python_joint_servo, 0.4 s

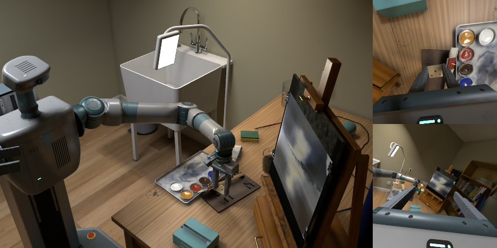R joints 70 55 -1 121 -66 71 -10, 459 -235 597, 42 91 -7, 87 -38 33, 128. L joints 62 61 -54 95 -103 102 -63, 590 471 64, -1 0 -100, -100 2 1, 46. Torso joints 602. Base. Camera 1231 -493 1147, -55 63 -54, 76 65 -1
right.servo_j([1.220, 0.951, -0.016, 2.104, -1.158, 1.233, -0.181])
right.gripper.move(0.128)
left.servo_j([1.077, 1.065, -0.945, 1.662, -1.790, 1.776, -1.095])
left.gripper.move(0.046)
torso.move(0.602)
base.move(0.000, 0.000, 0.000)

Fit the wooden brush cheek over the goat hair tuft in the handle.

left.servo_j([1.090, 1.054, -0.944, 1.645, -1.791, 1.785, -1.094])
left.gripper.move(0.039)
